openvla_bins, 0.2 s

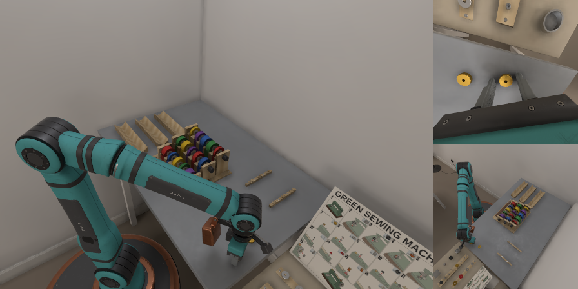R 69 366 844, -6 79 61, -42 53 -74, 44. Camera 811, 6 -79 -61

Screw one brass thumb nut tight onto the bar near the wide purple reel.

128 128 128 128 128 128 46
